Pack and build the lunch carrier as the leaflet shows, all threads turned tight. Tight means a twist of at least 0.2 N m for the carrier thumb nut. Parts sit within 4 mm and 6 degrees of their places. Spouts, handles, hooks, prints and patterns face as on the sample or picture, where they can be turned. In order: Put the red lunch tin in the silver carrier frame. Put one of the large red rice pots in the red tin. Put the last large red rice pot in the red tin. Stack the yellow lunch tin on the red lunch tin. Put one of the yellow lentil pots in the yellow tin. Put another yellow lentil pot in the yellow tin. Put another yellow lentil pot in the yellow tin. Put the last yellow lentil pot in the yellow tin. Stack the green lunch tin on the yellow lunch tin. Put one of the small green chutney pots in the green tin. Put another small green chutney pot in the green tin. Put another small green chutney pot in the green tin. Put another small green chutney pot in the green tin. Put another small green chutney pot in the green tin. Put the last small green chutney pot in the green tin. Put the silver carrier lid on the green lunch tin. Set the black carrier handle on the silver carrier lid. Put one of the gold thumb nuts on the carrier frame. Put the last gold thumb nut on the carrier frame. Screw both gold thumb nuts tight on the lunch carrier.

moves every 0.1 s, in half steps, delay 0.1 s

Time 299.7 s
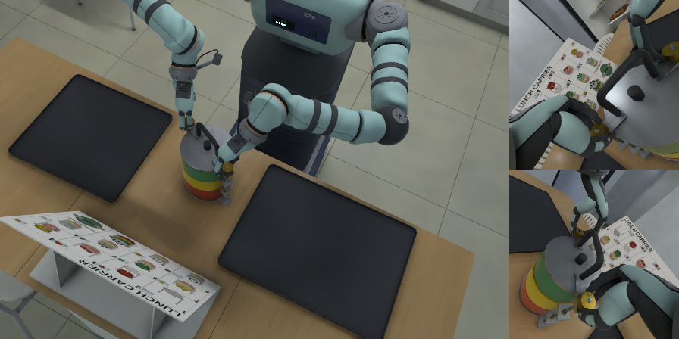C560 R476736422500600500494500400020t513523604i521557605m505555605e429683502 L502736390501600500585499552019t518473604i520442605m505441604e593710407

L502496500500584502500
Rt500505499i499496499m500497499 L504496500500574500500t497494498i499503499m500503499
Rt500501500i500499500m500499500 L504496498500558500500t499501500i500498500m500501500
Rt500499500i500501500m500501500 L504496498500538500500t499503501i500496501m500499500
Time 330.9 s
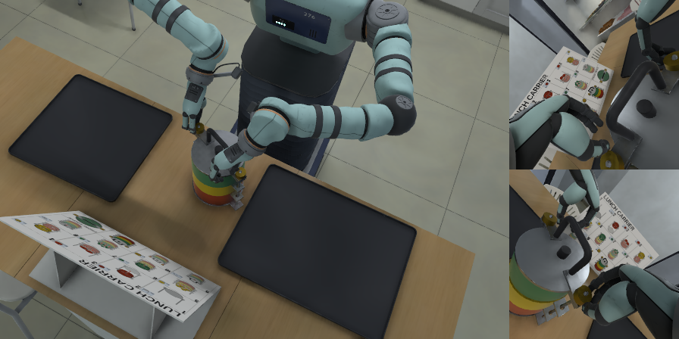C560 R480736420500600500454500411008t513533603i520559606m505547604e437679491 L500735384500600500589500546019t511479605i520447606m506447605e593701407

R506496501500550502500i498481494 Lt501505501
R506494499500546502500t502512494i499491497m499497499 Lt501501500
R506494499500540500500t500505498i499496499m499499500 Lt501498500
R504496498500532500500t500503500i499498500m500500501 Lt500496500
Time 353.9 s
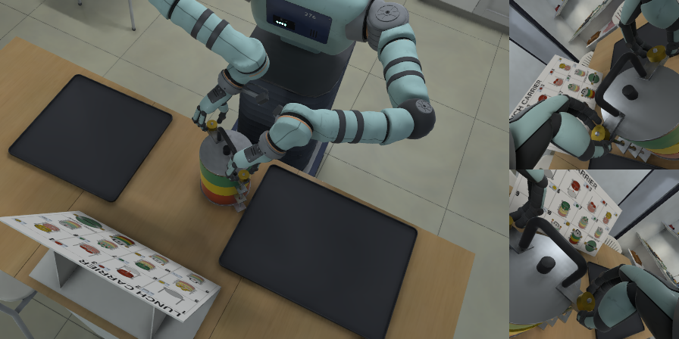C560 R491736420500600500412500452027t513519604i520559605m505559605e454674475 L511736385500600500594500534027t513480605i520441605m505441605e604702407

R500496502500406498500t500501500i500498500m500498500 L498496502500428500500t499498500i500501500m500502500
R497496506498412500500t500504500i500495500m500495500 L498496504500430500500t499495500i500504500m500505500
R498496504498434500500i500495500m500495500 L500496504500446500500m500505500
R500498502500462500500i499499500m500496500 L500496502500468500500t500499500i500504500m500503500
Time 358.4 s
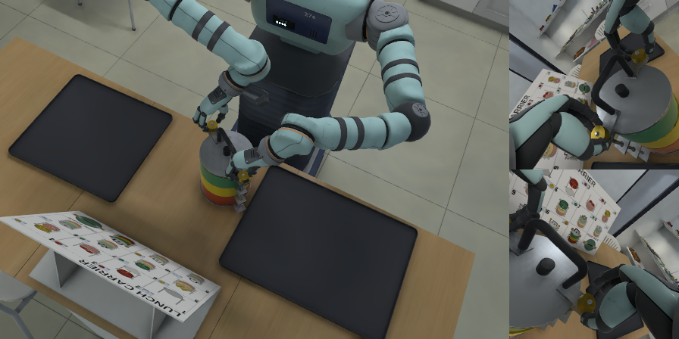C560 R491736420500600500409500459024t507521604i521559605m504556605e455674474 L510736385500600500599500511018t512476604i519446605m504445605e603705406

Rt502499500 Lt502482494i499507498m500510496
R500498504t503500500m501501500 Lt501485496i499506499m500509497
R499498506t504500501i499500500 Lt500494499i499503500m500504499
R497498506m502501500 Lt500500499i499500500m499500500
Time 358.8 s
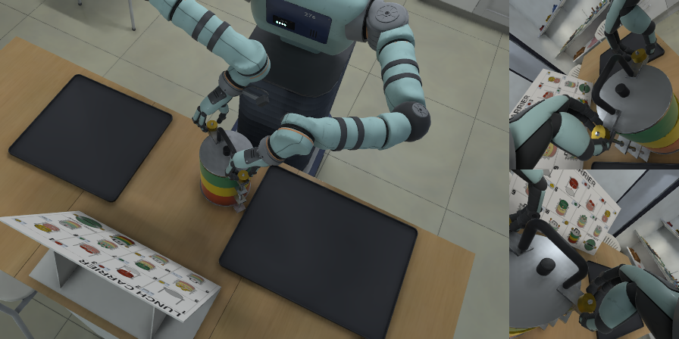C560 R491736420500600500409500459027t509519604i521559605m504558605e455674474 L510736385500600500599500511019t513477604i520446605m505444605e603705406

Rt502500501 Lt500501500i500499500m500499500
Lt500501500i500498500m500498500
R502496502t501500500 Lt500501500i500498500m500498500
Lt500502500i500497500m500497500
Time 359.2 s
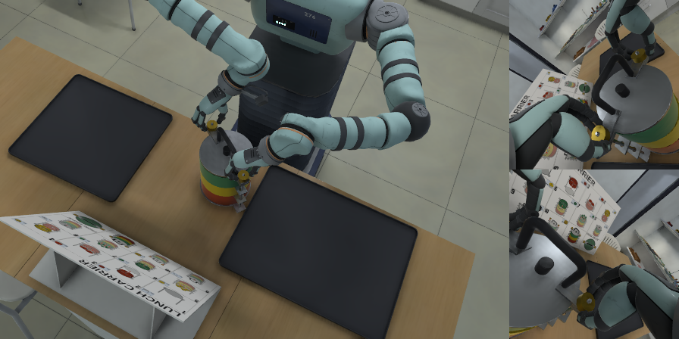C560 R491736420500600500409500459027t512519605i520559605m505559605e455674474 L510736385500600500599500511024t513480604i520444605m505442606e603705406

hold
Lm500499500
R500498502498496500500 L502496502500498500500
R500498502498480500500 L502496502500486500500m501501500
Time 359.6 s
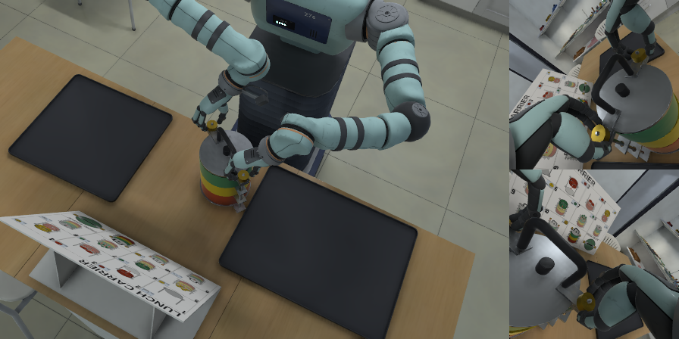C560 R491736420500600500409500459027t512519605i520559605m506559605e455674474 L510736385500600500599500511028t513481604i520442605m505440606e603705406

R502496502500462500500 L500496502498468500500
R500496502500438500500 L500496502498438500500t500499500i500499500
R500496504500420500500 L500496504500414500500
R498496504500416500500 L498496504500404500500
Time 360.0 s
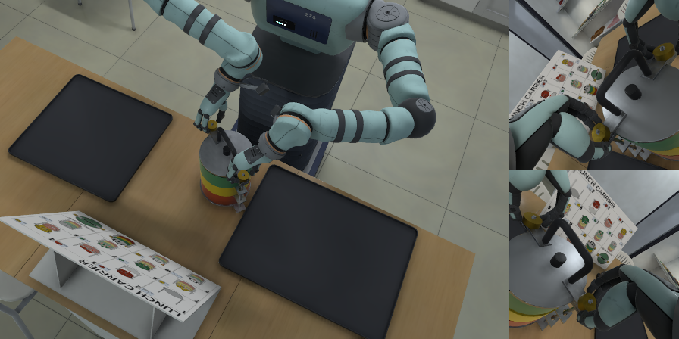C560 R491736420500600500430500429027t512519605i520559605m506559605e450675478 L511736384500600500589500545027t513481604i520441605m505441606e604701407

R498496504500420498500t500503500i500497500m500498500e441536546 L498496504500404500500t500498500i500503500m500504499
R498498502500440498500t500505500i500495500m500495500 L500496502500422500500t500496500i500505500m500506499
R500498502498464500500t500505500i500499500 L500496502498444500500t500496500i500505500m500504500
R502498502498482500500t500503500i500499500m499500500 L502496502500470500500t500498500i500504500m500500499
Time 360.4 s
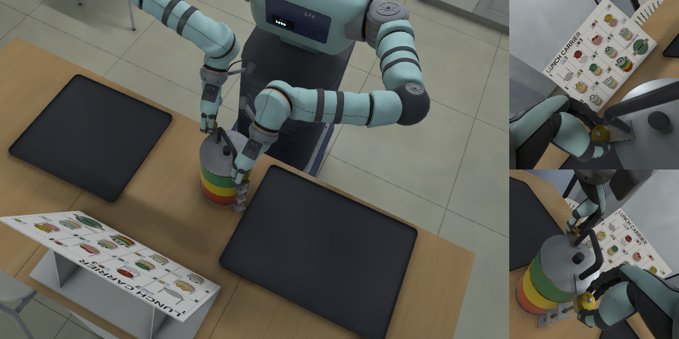C560 R490736420500600500474500403023t512522605i520558606m506557605e438680488 L510736385500600500546500589023t512479604i520444606m506443606e598692408

Rt501512497i499494498m500496498 L504496502500492500500t502489497i500505498m499506497
Rt502523492i498487497m499491496 L504498502500518500500t503476492i499510496m499512495
Ri499487496m500490496 L504498500500538500500t503475491i498511496m499513495
Rt502522491i499486496m500490496 L504496500500546500500t503478492m500510496
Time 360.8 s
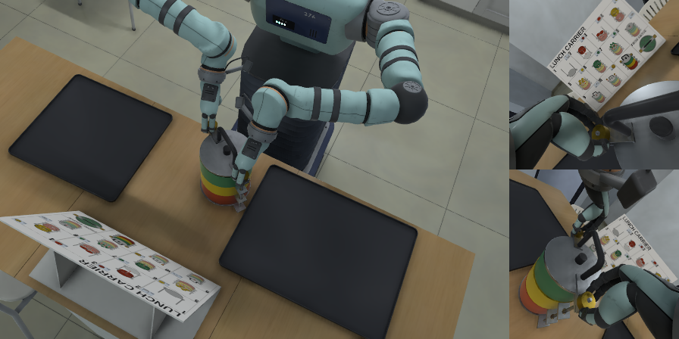C560 R490736420500600499479499402019t512524604i520557605m505555604e437681489 L510736385500600500547500588019t513477604i520446605m505445605e596691408

L504496500500550500500t501478492m500510496
L504496500500552502500t499475491i498513496m500511496
Rt503525490i497485495m499489496 L502496498500550502500t498473489i498516495m500513495
Rt503522492i497487496m499491497 L502496500500548500500t496470486i498518493m500514494
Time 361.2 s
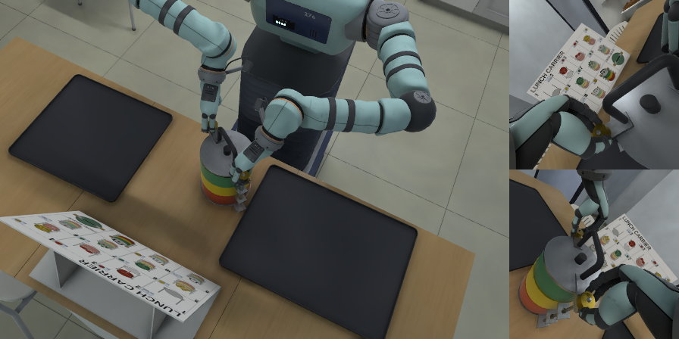C560 R490736420500600499479499402018t512524604i521556605m506554604e437681489 L511736384500600500576500565018t519476604i519444605m504446604e602696407

L502496500500544500500i499518493m500513494
L502496502500534500500t492471487
R502496502 L502496502500524500500t496478491i499514495m500509496
L502496502500514500500t496493498i498504499m501503499
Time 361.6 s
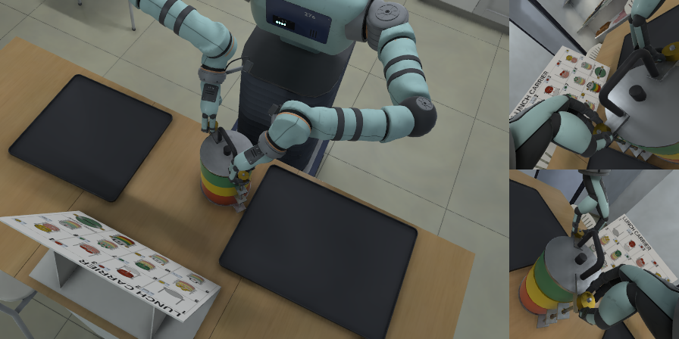C560 R491736420500600499479499402018t512524604i520556605m505554605e437681489 L511736384500600499591500541015t523474603i520445605m503447604e605700407

Rm500492497 L502496502t498502500i499499500m501499500
Rt503521492 Lt498503500i499498500m501498500
Lt498503500i499498500m500497500
Lt498503500i499498500m500497500
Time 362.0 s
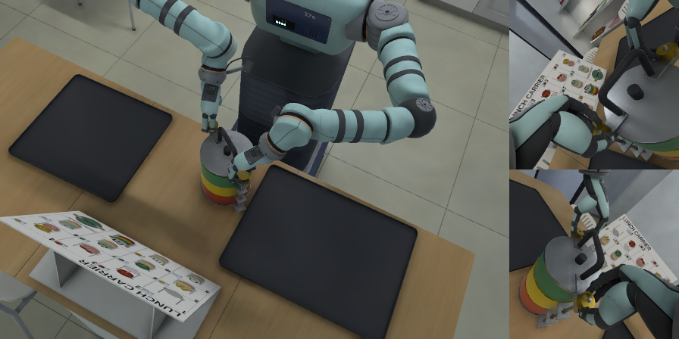C560 R491736420500600499479499402018t512524604i520556605m505554605e437681489 L511736384500600499593501537020t524477603i519443605m504446605e605701407

Li499498500
hold
Lt497501501m500499500
L500498504t494501501i501500500m501498500
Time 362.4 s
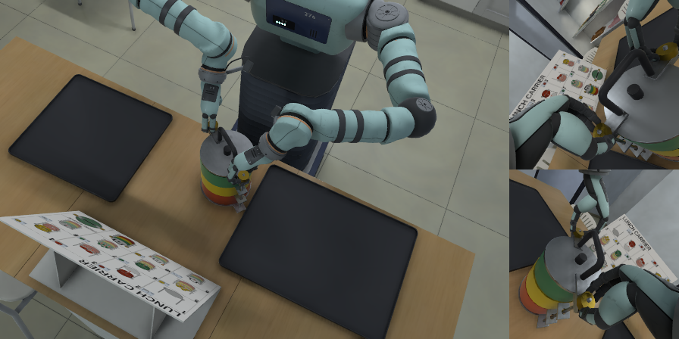C560 R491736420500600499479499402018t512524604i520557605m505554605e437681489 L511736384500600500593500537024t522479603i518440605m504443605e605701407

Lt493501501
L499496506t494501501i502501500
R502496502500504500500 Lt495498500i501503500m501502501
R502496500500520500500t502522492 Lt497495500i501505500m501504501
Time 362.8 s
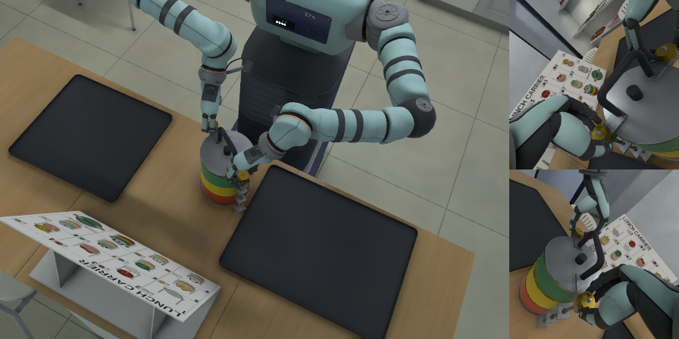C560 R491736420500600499478499402018t512524604i520557605m505554605e437681489 L510736384500600500593500537026t515480605i520441606m505441605e604701407

R502496500500536500500 L502498504i500506500
R504496500502546500500 Lt499499500i500501500m500501500
R504496500500550500500t506525490i498486495m500490495 Lt501487496i499505498m499506497
R504496498500552500500t508528489i498485495m500488495 Lt502475491i498511496m499512495
